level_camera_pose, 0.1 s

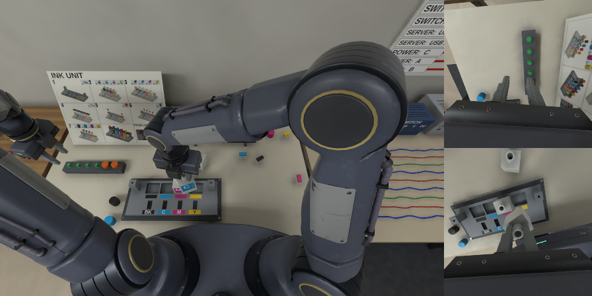R -110 550 255, 1 100 0, 98 -1 -18, 18. L -526 570 335, 0 100 0, 17 0 99, 32. Base. Head 0 57. Camera 1544, 0 84 54, 100 0 0
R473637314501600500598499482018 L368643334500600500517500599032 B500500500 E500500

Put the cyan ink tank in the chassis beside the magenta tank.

R461638318500600500594500465000
